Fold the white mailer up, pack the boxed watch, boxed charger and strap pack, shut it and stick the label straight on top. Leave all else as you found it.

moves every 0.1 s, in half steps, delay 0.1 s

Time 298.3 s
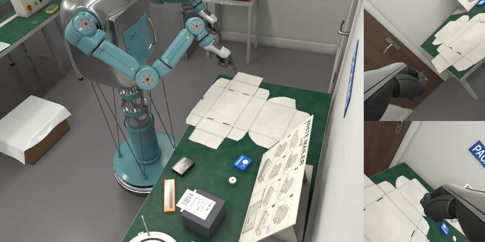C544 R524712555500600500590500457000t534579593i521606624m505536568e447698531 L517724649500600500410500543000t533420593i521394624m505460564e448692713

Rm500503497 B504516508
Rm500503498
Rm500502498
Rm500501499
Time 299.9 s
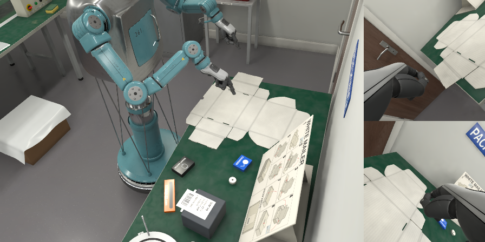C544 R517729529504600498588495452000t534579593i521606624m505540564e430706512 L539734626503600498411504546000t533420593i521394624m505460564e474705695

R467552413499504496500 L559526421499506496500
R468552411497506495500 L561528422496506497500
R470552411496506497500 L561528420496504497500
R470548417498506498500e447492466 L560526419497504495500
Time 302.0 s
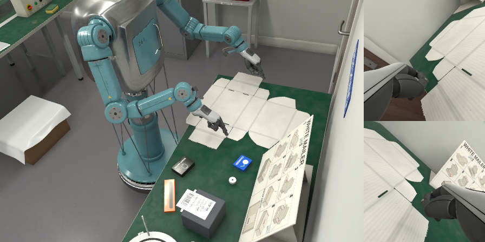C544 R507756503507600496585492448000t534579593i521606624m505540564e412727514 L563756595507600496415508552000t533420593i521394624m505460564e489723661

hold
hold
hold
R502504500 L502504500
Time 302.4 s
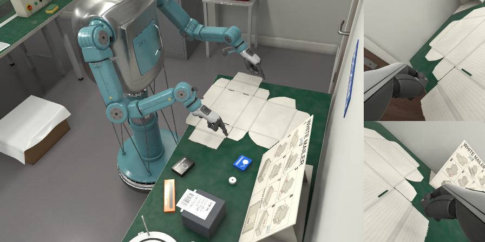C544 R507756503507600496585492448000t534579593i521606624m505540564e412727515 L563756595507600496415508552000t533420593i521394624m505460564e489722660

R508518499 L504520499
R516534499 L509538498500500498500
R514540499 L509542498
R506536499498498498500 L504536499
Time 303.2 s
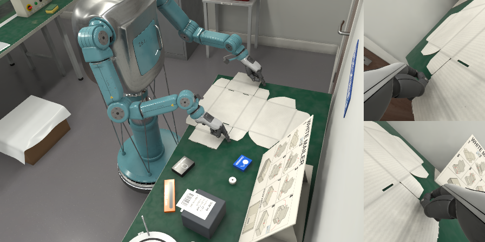C544 R510766503508600495585491449000t534579593i521606624m505540564e412728517 L564766594508600495415509551000t533420593i521394624m505460564e487723659

L500506500502500500500
Ri500499500 Li500501500
Ri500498501 Li501502501
R497504506 L495506503
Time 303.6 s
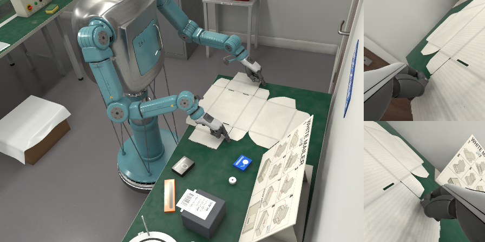C544 R510767503509599495585489449000t534579593i521606624m505540564e412728517 L564767594509599495415510551000t533420593i521394624m505460564e487724659

R492504519i500495502 L484506509i501505502
R484506530i501493502 L470506517
R476504532502496502500 L456506527502496502500i500509503
R468504531502492502500i502492503 L446506531502494502500i499509503
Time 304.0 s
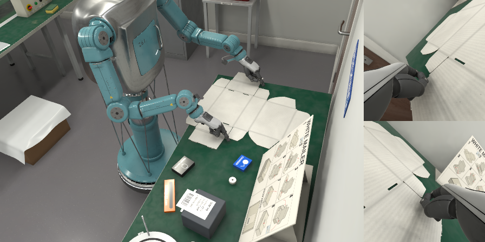C544 R509767506509599494585489449000t534579593i520607624m505540564e410729519 L562767596509599495415511551000t533420593i522393624m505460564e485725661

R463506526501492504500i502493502 L443506532502494502500
R462506521501492504500 L441506532501494504500i499508502
R464506518502492502500 L442508530503492505500
R467506516502492502500i500493502 L442508528504492503500i499505502
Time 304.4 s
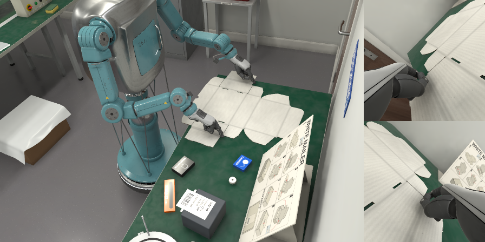C544 R501767511509599495588489454000t534579593i522606624m505540564e402730519 L550767602509599494412511547000t533421593i521396625m505460564e473729669

R469506513501494504500i498494502 L442508526504494503500i500503501
R472504511501494504500i497494502 L447508523501494504500i501500500
R474504509i496494502 L456506518i502502501
R476506510502496502500 L463506516501496504500i502505502
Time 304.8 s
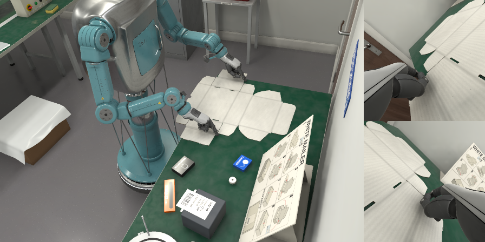C544 R496767513509599495590490458000t534579593i521607624m505540564e396730519 L539767607510599495410511542000t533421593i521392623m505460564e464730674

R478506508502496502500i499492503 L467506514504496503500i502508503
R480504507i502491503 L474504511i500511504
Ri504491503 Li499514504
Ri506492503 Li497515504
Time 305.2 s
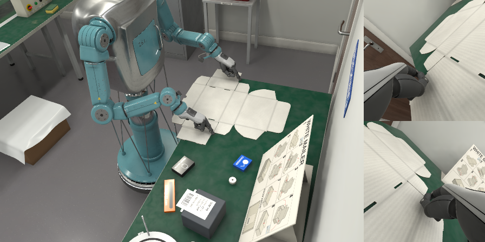C544 R492767515510599496591489459000t534579593i520606624m505540564e393729518 L534767609510599496409511541000t533421593i523393624m505460564e459730676

Ri506492503 Li497514504
Li496511503
R497500506499496504500i502493502 L497506506499498506500i497509502
R494470509495484503500i500494502e499490471 L501494504490496512500i498506502
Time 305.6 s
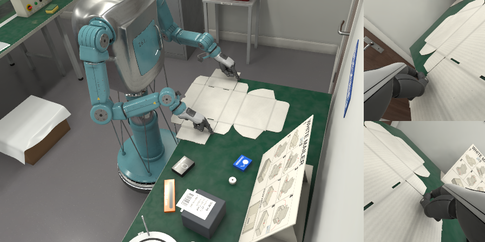C544 R492767514510599496590489459000t534579593i524605625m505540564e393729518 L534767609510599496409511541000t533421593i520396625m505460564e460730676

R490442510489472502500i497495501e496480453 L508480503480494521500i500503501
R485448516486466501500i495501500 L514470499473494524500i502496499
R478476529486466501500i497505498 L520464493472494521500i504493498
R471494546486466499500i500507498 L523472494470494521500i502494498
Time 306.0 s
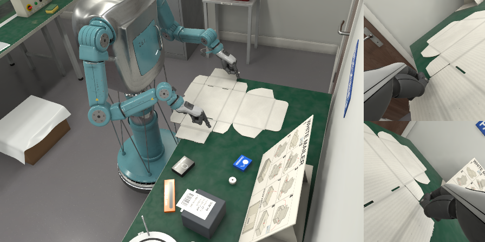C544 R490758517510599489597488478000t534579593i520599626m505540564e391726510 L535762608497598480407505536000t533421593i520399626m505460564e464729677

R465498559486464499500i501506498 L527480495470494521500
R461498566486464499500 L527488495470494521500
R463496566484464499500 L525494494472494521500
R463498566484464499500 L530496493472494521500
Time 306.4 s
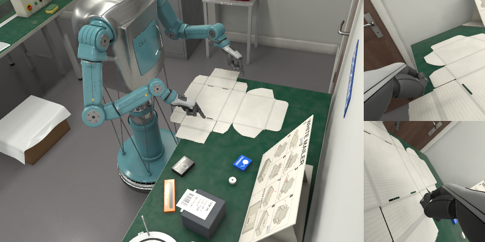C544 R484757527514597482599486502000t534579593i521603625m505540564e386724509 L540758606485591462405498532000t533421593i521397625m505460564e467728677

R466496565486466499500 L534498492470492521500
R468496565486466499500 L536498492470492521500
R470496564486464499500 L534500492470494521500
R475502556486466499500 L534498492470494521500
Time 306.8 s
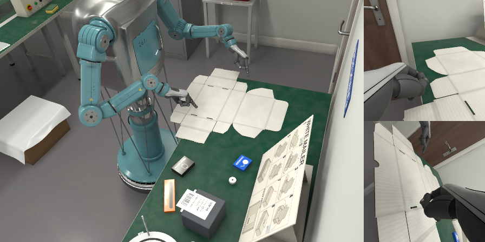C544 R476756543521595475594488531000t534579593i521603625m505540564e382723509 L547757604473576440405489529000t533421593i521397625m505460564e474727673

R481512547486468499500 L532498492470492521500
R485534548486468499500 L528500493472492519500
R489552547488470500500 L526502493472494519500
R494548531494480501500 L527504487472494521500
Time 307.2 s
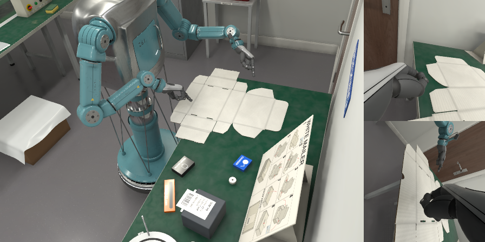C544 R472761553528591471584492554000t534579593i521603625m505540564e382724510 L553756601466556425406480527000t533421593i521397625m505460564e479726669

R498534512 L530506479470494521500
R500526502 L529508473470494521500
R498524500i501506498 L526510470472492521500
R500516500i502507498 L522512471472492521500
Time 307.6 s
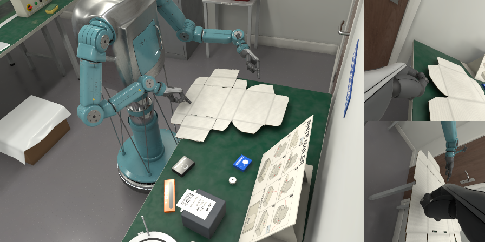C544 R472768556529591471580493559000t534579593i520603625m505540564e382724511 L559756596462533413409472529000t533421593i521397625m505460564e486724660

Ri503506498 L516512470474494520500
Ri504505498 L503508460484496511500
L493506452
Ri501502499 L485504448
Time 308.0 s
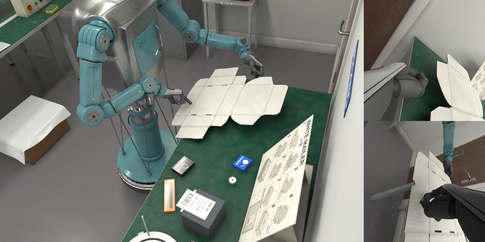C544 R472769556529591471580493559000t534579593i522608623m505540564e382724511 L561757590463515408411466531000t533421593i521397625m505460564e489722654

R502496498498500500500i499500500 L484502452
R513470498496500499500i497499500 L490492468
R527446497492500497500i496498501 L497484485
R554452494488502490500i497497501 L500486498
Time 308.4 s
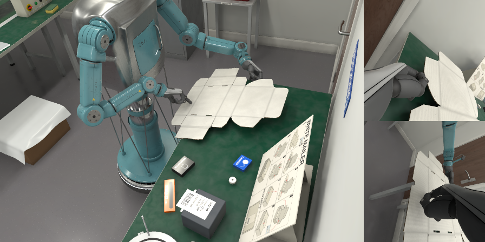C544 R473766556530591470580493559000t534579593i522607624m505540564e383725511 L558757580463515408411466530000t533421593i521397625m505460564e487724650

R577472490481502484500i500499500e560518519 Li500495498
R590484488477502484500i501500500e567518522 Li500493497
R587490490475502483500e562514526
R564514493479502484500i501503499 Li500493497
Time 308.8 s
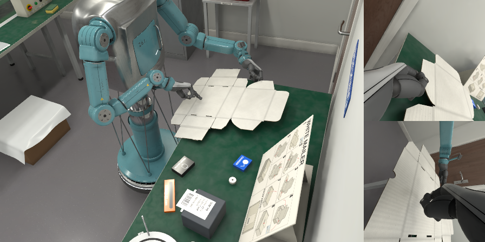C544 R490758553538582457581493559000t534579593i520603625m505540564e398729516 L558755580463515408411466530000t533421593i521395624m505460564e486724650

R539536497484502487500 Li501493497
R516548499490500490500
R504544501491500492500 Li502494497
R498532500i502504498 Li502495498
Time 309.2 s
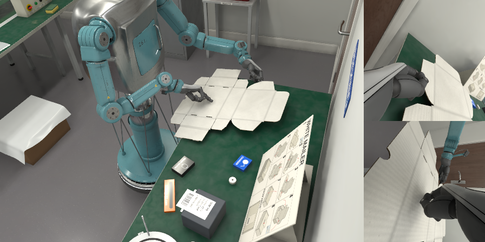C544 R498764552544573448581493559000t534579593i520604625m505540564e399730520 L558755580463515408411466530000t533421593i521392623m505460564e486724650

Ri505506498 Li502497499
R498514498i509506498 Li502500500
Ri509506498 Li502506502
Ri509506498 Li501510504
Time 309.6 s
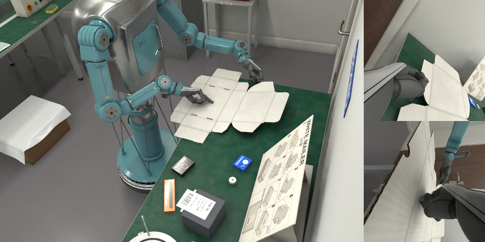C544 R498766552547571447580490559000t534579593i517606624m505540564e397730521 L558755580463515408411466530000t533421593i522390622m505460564e487724650

Ri509506498 L500492502498504498500
L497478508497514495500
Ri509501500 L494468511495520493500
Ri509497501 L492464513495522493500
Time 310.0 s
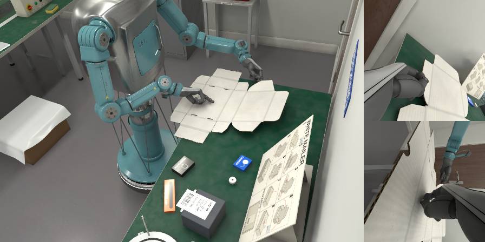C544 R498766552547571447580490559000t534579593i519610622m505540564e397730521 L557752581458515410412468536000t533421593i522396625m505460564e489722651

Ri508494502 L487462516492524490500
Ri508491503 L482458523489528484500
Ri508493503 L475456528489532482500
Ri508493503 L468458531491534480500
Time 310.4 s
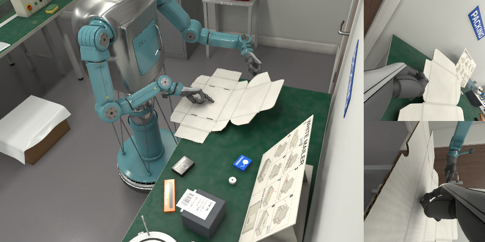C544 R498766552548571448580489559000t534579593i519608623m505540564e397730521 L554744586444514418418478553000t533421593i522396625m505460564e493720654

Ri508493503 L466462530494534479500
Ri508492503 L466468530496534479500
Ri507491503 L468474531498536479500
Ri508492503 L468480529500536480500
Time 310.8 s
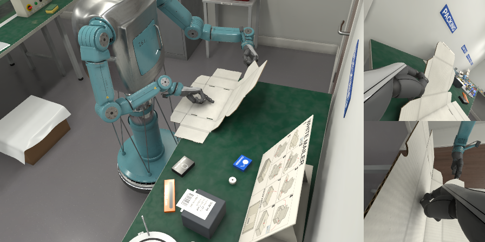C544 R498766552548571448580489559000t534579593i520606624m505540564e398730521 L546737593428521434431492572000t533421593i522396625m505460564e496717657

L469484527502534480500
L467488524506534481500
L468490519506534479500
L470492509508532479500
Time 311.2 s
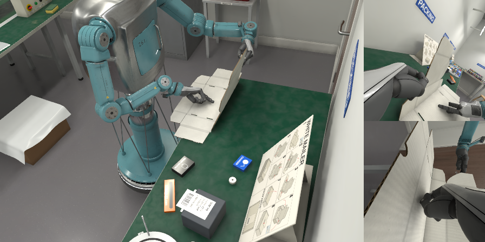C544 R498766552548570448580489559000t534579593i520605624m505540564e398730521 L539734599418534453450499587000t533421593i522397625m505460564e499715659

L470496499508532479500
L471498491508532477500
Ri508494502 L467498482507530475500
Ri508496501 L461500470507528475500e502500500
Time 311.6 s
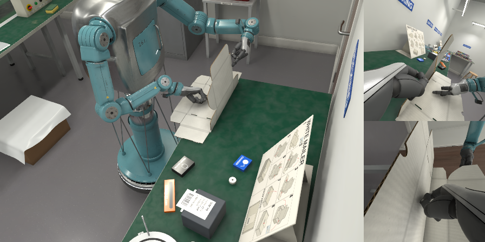C544 R498766552548570448580489559000t534579593i520605624m505540564e398730521 L533734600417550474471500596000t533421593i522398625m505460564e501713658

Ri508498501 L448510460506526477500e493508503
Ri509501500 L441520457506518481500
Ri509503499 L448530462503510486500
L472536477
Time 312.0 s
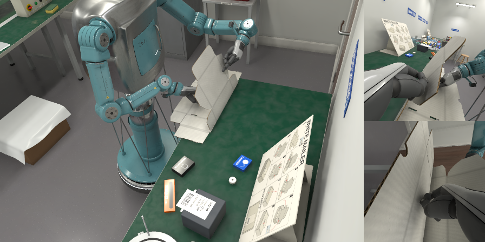C544 R498766552548570447580489558000t534579593i520607624m505540564e397731521 L522737592423563489486500599000t533421593i522398626m505460564e497717658

Ri509499500 L492542488
Ri508496501 L501544496
Ri508495502 L502544500
Ri508497501 L500544500500498498500
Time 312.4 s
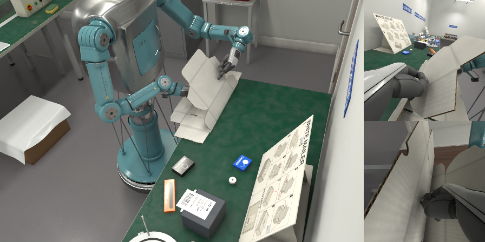C544 R498766552548571447580489558000t534579593i521607624m505540564e398731521 L520745590424564490487500599000t533421593i523398625m505460564e496718657

Ri508499501 L500544500500496498500
L502544498
L504534499
Ri508495502 L502518500502500500500
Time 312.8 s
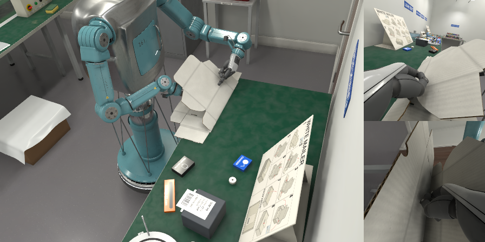C544 R498766552548570447580489558000t534579593i521608623m505540564e397731521 L520754590425565488485501599000t533421593i524397625m505460564e495719655

Ri508493503 L513498504
Ri508491503 L535476508
Ri507489504 L557464510
L569466511
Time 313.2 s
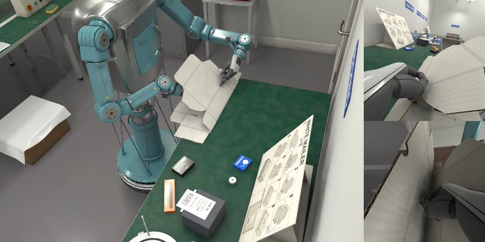C544 R498766552548570448580489559000t534579593i521607624m505540564e397731521 L525752591425565488485501599000t533421593i523397625m505460564e500715654

L555480508
Ri507490503 L528490503
Ri507492503 L508498501
Ri507494502
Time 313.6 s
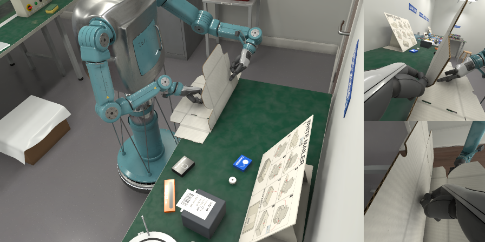C544 R498765553548571448580489559000t534579593i521604625m505540564e398731521 L534748592425565488485500599000t533421593i523398625m505460564e506708650

Ri508497501
L503500505t500500498
L519500538501492492500
L540498572503486484500t500500499
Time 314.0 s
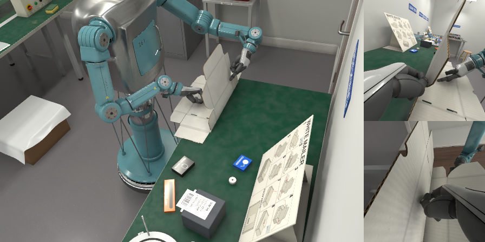C544 R498765552548571448580489559000t534579593i521607624m505540564e397731521 L535748593425565488485500599000t533421592i523398625m505460564e505709653

Ri507493503 L557498590503488482500
Ri507492503 L562498585503496484500
Ri507491503 L540496568504504480500
R492512499i507491503 L512494555505510472500
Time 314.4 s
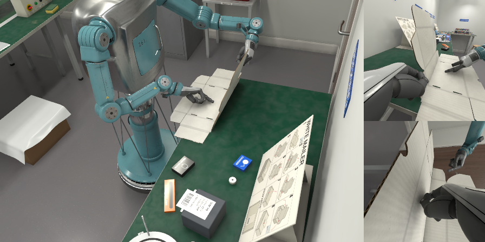C544 R498765553548571448580489559000t534579593i521606624m505540564e397731521 L546747610435574485478501598000t533421592i523398626m505460564e508705662

R476486498501498504500i507491503 L486494542504516468500
R455462500506494501500 L472492531504518466500
R426468505509492496500i502495501 L463490526504516466500
R404490511512492490500i497504499 L457490525504516466500
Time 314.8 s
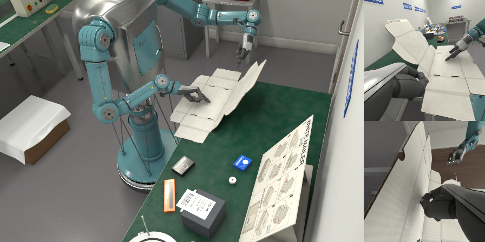C544 R494762553549572450579487560000t534579594i527599626m505540564e394730518 L545747619450586493488501599000t533421592i523398626m505460564e503709671

R392506515512492488500i495506498 L457496512504518466500
R390508514512494490500i496507498e389456486 L459500490502518468500
R392508515512494490500e394450493 L465508457497522473500
R396512515512494490500i499503499e396446503 L471518428493526480500
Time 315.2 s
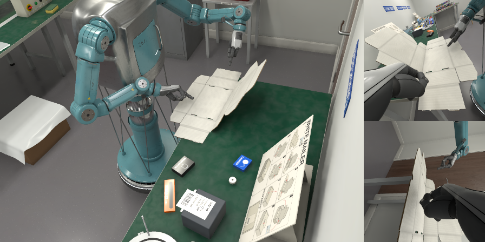C544 R470761556558572461574475563000t534579593i522604625m505540564e366720514 L536746620475597500502500600000t533421592i523398626m505460564e493714681

R405526517512494490500e409452520 L474524408493528484500
R425544521510494492500e436468529 L472522399493528484500
R474566522505496495500e486504534 L470522397493526482500
R524576515e528536536 L470524397493526482500
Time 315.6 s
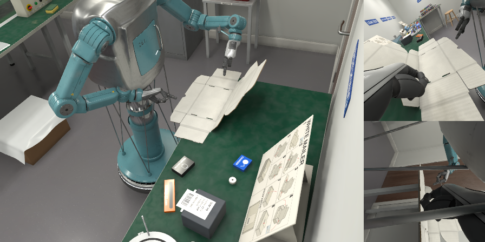C544 R453768561564571469569465563000t534579593i521605624m505540564e354714519 L530751601488599499522504597000t533421592i523398626m505460564e494718669

R557556500 L472528407493524484500
R563526489 L473532424494522487500
R541506489 L467546449496514491500
R515500497 L463560471
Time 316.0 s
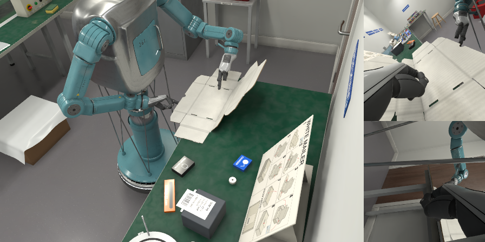C544 R463778560564570469569465563000t534579593i521606624m505540564e361721523 L525757583498600496539504592000t533421592i523398626m505460564e492720659

L468558488
R502498498 L478544498
R507490495 L487526502
R512482492
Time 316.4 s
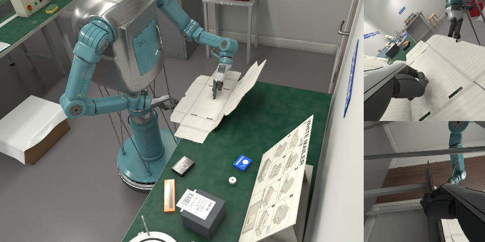C544 R464777560564570469569465563000t534579593i521606624m505540564e362721523 L520765580499600493539507592000t533421592i521398626m505460564e488723659

R509466494503500505500
R504454499506500509500
R505446497507500516500i498501499
R511446494509502520500i497503499
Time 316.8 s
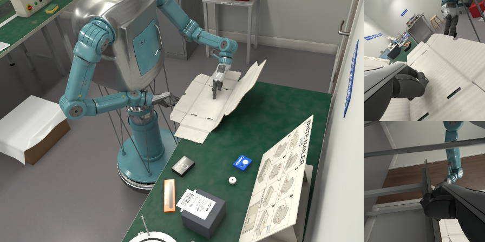C544 R465771560562573471570466563000t534579593i522604625m505540564e363720518 L519765580498600491539509592000t533421592i520399626m505460564e488723659

R518448491512502523500i495506497
R522452490516500525500i495508496
R528456489517500530500i495507497
R531462485517500532500i497507497
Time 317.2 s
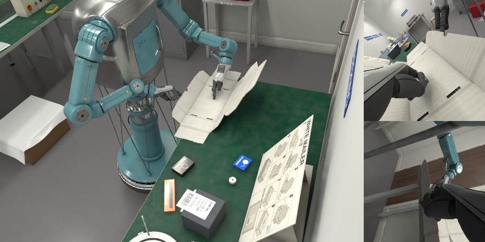C544 R468761558546586477576475560000t534579593i520603625m505540564e377718503 L519766580498600491539509592000t533421592i520398625m505460564e488723659

R536466482519502532500i498507497
R542470481519502532500i499507497
R546478480515502527500i499507497
R551486477512502521500i499507497
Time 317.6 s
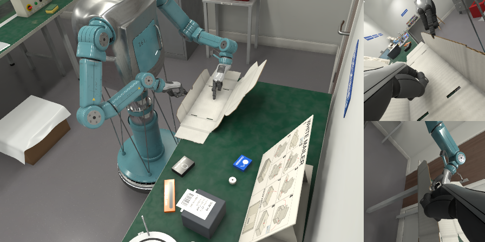C544 R474755556524596488580488559000t534579593i521602626m505540564e393716496 L519766580498600491539509592000t533421592i520398625m505460564e488723659

R553496475511504516500i498507497
R553506475510504514500
R549516476508504514500i497507497
R538520481504504509500i496507497
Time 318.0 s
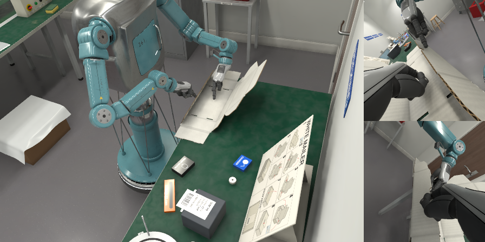C544 R481755552513599494581493559000t534579593i522601626m505540564e401715494 L519766580498600491539509592000t533421592i520398625m505460564e488723659

R498504498499504496500i495507497
R458486517491504482500
R438490525487504473500i497507497
R440506526485504469500i501507497
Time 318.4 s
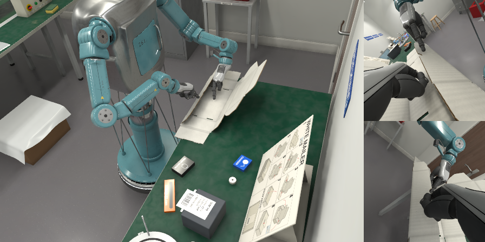C544 R479754553517598492581491558000t534579593i518605624m505540564e396716495 L519766580498600491539509592000t533421592i520397625m505460564e488723659

R451520522486502467500i505507498
R462524517486500467500i505503499
R478516510490500478500i502499501
Ri500496502
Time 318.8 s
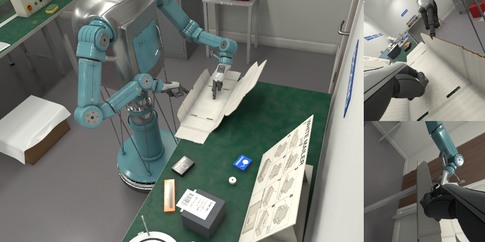C544 R470758557539590482578479559000t534579593i522610623m505540564e380718501 L519766580498600491539509592000t533421592i520398625m505460564e488723659

hold
hold
hold
hold
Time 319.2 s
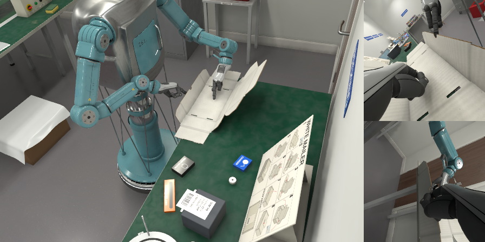C544 R470758557540589481577478559000t534579593i522606624m505540564e380718502 L519766580498600491539509592000t533421592i520397625m505460564e488723659

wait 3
R486500457502498509500
R469500415505494517500
R458500395507492520500
R460502397509492520500
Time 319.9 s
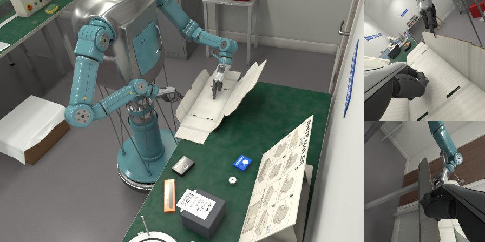C544 R464758544533593485577483562000t534579593i522606624m505540564e377704488 L519766580498600491539509592000t533421592i520398625m505460564e488723659

R463500400509492520500
R473498404507494520500
R505494426507496516500
R541490455512498512500
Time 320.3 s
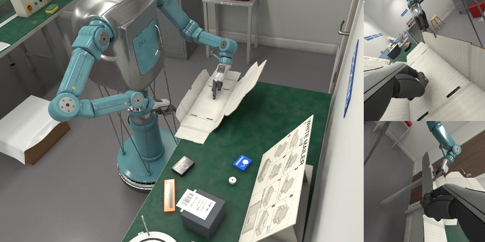C544 R459757525521597491576489564000t534579593i522606624m505540564e377683476 L519766580498600491539509592000t533421592i520398625m505460564e488723659

R562490481514498513500i499500500
R569492498516498513500i498499500
R566498516516498513500i497498501
R562504528516500513500i497498501
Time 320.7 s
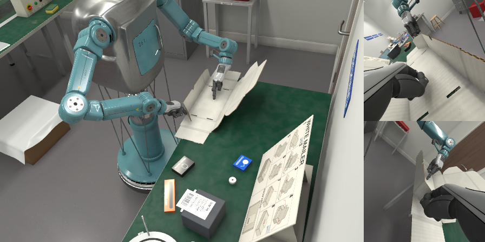C544 R472756524513599502576489565000t534579593i521603625m505540564e389688475 L519766580498600491539509592000t533421592i520397625m505460564e488723659

R552512540516498515500i498497501
R540514548518498515500i500501499e562536515
R522516555518498515500i502506498
R506516558518498515500i505510496
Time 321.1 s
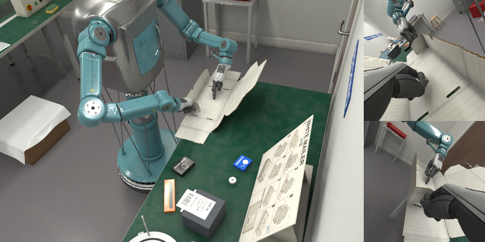C544 R480758535502599514576490564000t534579593i519600626m505540564e401695478 L519766580498600491539509592000t533421592i520397625m505460564e488723659

R488520557514498513500i507512496
R475522550511498508500i507510496
R480516531i504509496
R495504507t500500499i499505498
